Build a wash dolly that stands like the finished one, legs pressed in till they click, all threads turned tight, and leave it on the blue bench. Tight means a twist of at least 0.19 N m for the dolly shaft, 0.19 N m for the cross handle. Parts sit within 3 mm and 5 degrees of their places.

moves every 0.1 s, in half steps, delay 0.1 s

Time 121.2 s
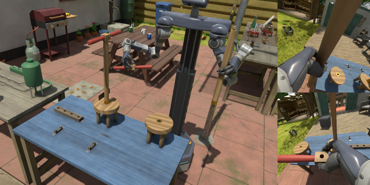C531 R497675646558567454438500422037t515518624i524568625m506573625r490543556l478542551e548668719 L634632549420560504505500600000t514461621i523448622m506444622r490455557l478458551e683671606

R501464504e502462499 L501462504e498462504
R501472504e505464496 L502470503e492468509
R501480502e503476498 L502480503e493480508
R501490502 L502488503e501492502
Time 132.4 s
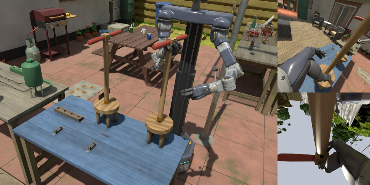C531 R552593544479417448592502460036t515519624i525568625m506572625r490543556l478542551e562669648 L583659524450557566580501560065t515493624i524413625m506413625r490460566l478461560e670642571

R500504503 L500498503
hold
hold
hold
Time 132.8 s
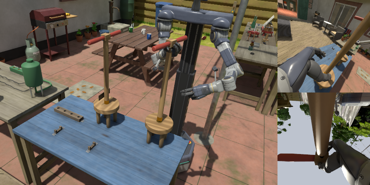C531 R552595544479418447592503460036t515519624i525568625m506572625r490543556l478542551e562670649 L583659524450557566580501560065t515493624i524413625m506413625r490460566l478461560e670642571

hold
R499496506 L497498505
R499494508 L495498507
R498496507
hold
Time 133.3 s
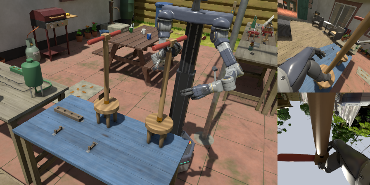C531 R552594545479417448591503460036t515519624i525568625m506572625r490543556l478542551e562670649 L582659524450557566580501560065t515493624i524413625m506413625r490460566l478461560e669642571

hold
hold
R498504504
R497510502
R498512501
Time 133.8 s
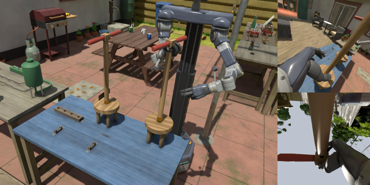C531 R552595544479418447591503460036t515519624i525568625m506572625r490543556l478542551e562670649 L582659525451557566580501560065t515493624i524413625m506413625r490460566l478461560e669642571

R500512503
R498512504
R498512504499500498500
R500514503
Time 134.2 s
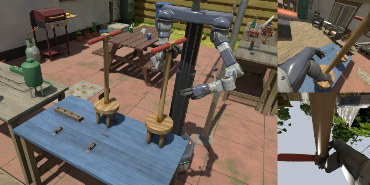C531 R552598544479417448591502460036t515519624i525568625m506572625r490543556l478542551e562670650 L582659525451557566580501560065t515493624i524413625m506413625r490460566l478461560e669642571

R500514503498500497500
hold
hold
R501500504502512499500
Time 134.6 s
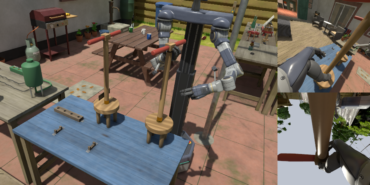C531 R552601544478417449592500460036t515519624i524567625m506572625r490543556l478542551e562671651 L582659525451557566580501560065t515493624i524413625m506413625r490460566l478461560e669642571

R502500503502524499500 L498498504
R501500502500534500500
R501500502498542501500
R503500500500546500500t504527493
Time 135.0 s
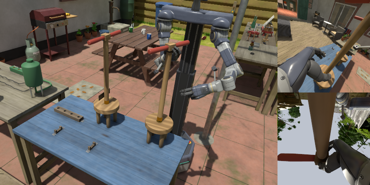C531 R552601544468417454582500442036t515519624i524567625m506572625r490543556l478542551e565671654 L582659525451557566580501560065t515493624i524413625m506413625r490460566l478461560e669642571

R503500500500544500500
R501500502500534500500
R500500503500524500500
hold
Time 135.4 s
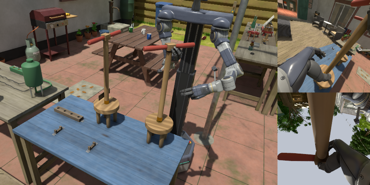C531 R552601544456417465562501421036t515519624i524568625m506572625r490543556l478542551e574670655 L582659525451557566580501560065t515493624i524413625m506413625r490460566l478461560e669642571

R498500504500504500500
R498500504
hold
Lt509492500i497506500m498507500r500502494l501501495
Lt516482500i498511501m497509502
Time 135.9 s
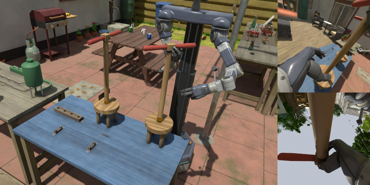C531 R552601544455417466559501419036t515519624i524568625m506572625r490543556l478542551e576669655 L582659525451557566580501560065t515493624i524413625m506413625r490460566l478461560e669642571

Lt516483500i500507502m497511500r500502494
Lt514489499i501507501m500514496
Lt511496499i500507501m501514496
Lt510499498i499509500m501514495
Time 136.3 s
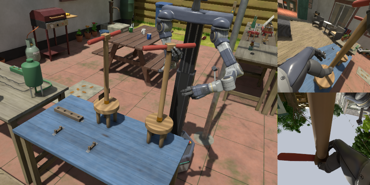C531 R552601544455417466559501419036t515519624i524568625m506572625r490543556l478542551e576669655 L582659525450557566580501560038t532477624i522422627m503425625r490462560l479462555e669642571

Lt509500498i499509500m501513494
Lt509500498i499510499m501513494
Lt509500498i500511499m500512493
Lt509500497i500510498m500511492
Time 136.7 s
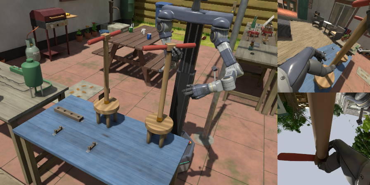C531 R552601544455417466559501419036t515519624i524568625m506572625r490543556l478542551e577669655 L582659525450557566580501560023t544476622i521433627m505443617r490462559l479462555e669642571

Lt509499498m500511492
Lt508499497m500510491
Lt508499497m500509491
Rt502521496i498488497m499494499 L498496504499500498500t512498494m500511486
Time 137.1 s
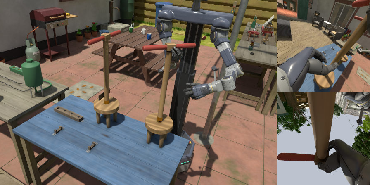C531 R552601544455417466559501419036t515519624i524568625m506572625r490543556l478542551e577669655 L582659525450557566580501560010t556475619i521443625m505457608r490462559l479462555e669642571

Rt501507499i499496499m500498500 L491478505490500500500t512499494m501510486
R498502504t500499500i500501500m500501500 L482456506480500500500t511499494m501509486
Rt500498500i500502500m500502500 L477434506467500500500t510498494m500506487
R499502506t500497500i500503500m500503500 L474418505457498501500t509498494m500503490
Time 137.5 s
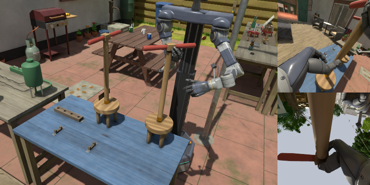C531 R552601544455417466559501419039t515517625i524569625m506573625r490543556l478542551e576669655 L580653525451564559580507559001t571473612i521443625m506470589r490462559l479462555e670640571

R509516511t501496500i500504500m500504500 L471408505453498499500t509498494m500500492
R518532519t500490500i500515500m500512500r500500503l500498504e517502522 L468404505452500497500t508498494m500498494e507458477
R523540523t500485500i500521500m500518500r500499504l500499503e527500527 L465402507455500497500t507498495m500498495e501448472
R526542523t500489500m500513500r500498507l501498506e525498529 L463404511459498497500t507497495m500497495e493444472
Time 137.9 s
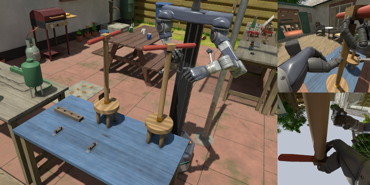C531 R554605545455417466559501419050t515512625i524575626m506579625r490542556l478542551e578670658 L574636524451579536580525555000t580471605i521443625m505471579r490462559l479462555e672635568

R519540521507496512500m500507500r500499504l501500503e496506531 L460406514465498497500t506497494m500497495e485440471
R514542517517494528500r500500504l500500503 L454400519469500496500t508498493m500497495
R510544515521492540500i499503499m502507499r500500502l500500502 L447400524474500493500m500497495
R505542516523490545500m503509500r500500502 L446400522477498493500t510500492m500497495
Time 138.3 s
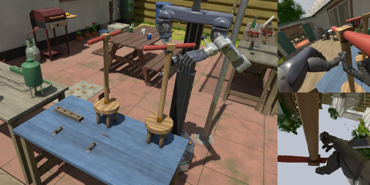C531 R560614550468415459561514422074t515501625i524592626m504589626r490541563l478540557e572673668 L565613525455589509581537545000t583468603i521443625m505467572r490462559l479462555e667617559

R505534522524490547500i499500500m501502500r500500502 L450408517480498490500t507498493m500496496e457412478
R507532522524490547500l501500501 L451408518483498491500t504498495m500496496e454408483
R509530521523490548500m500498500r500499501 L454416519483498488500t501498497m500496496
R506532518523490548500r500499501 L454426519487496487500t503497495m500497497
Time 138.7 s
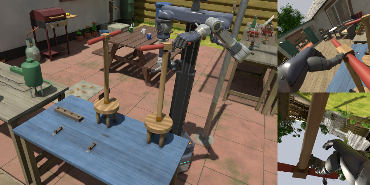C531 R562622553503418443556549433077t515501625i523592625m506593625r490541565l478540559e562675674 L554593527462592494584537540000t590468596i521443625m505462566r490462559l479462554e657597556

R502532516523492548500l500499501 L461454515492496486500t507496492
R498534514523492548500 L472482509493496485500t509495490
R500534513523492548500 L487496506t509495489
R500534513523492548500 Lt508495488
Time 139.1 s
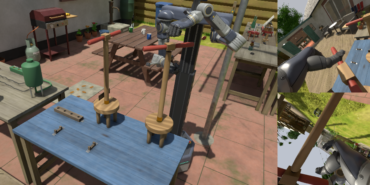C531 R564631556534436431536577447076t515501625i523592625m506592625r490540566l478539560e563675672 L546585530472595487586531540000t598463587i521443625m505460564r490462559l479462555e648587557

R501534514520494548500 Lt507494488
R501534514518494549500 Lt506494487
R498538514520492551500 L502498503t504495490
R494538512518494549500
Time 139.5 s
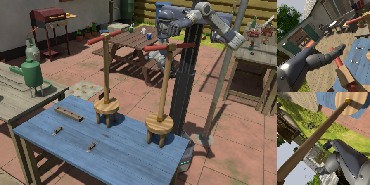C531 R564639558554461426510591460076t515501625i523592625m506592625r490540566l478539560e564674667 L547585529472595487586531540000t606457573i521443625m505460564r490462559l479462555e648588557

R491542512518494549500
R491544512518494549500
R493546511517494550500
R492550509517494550500
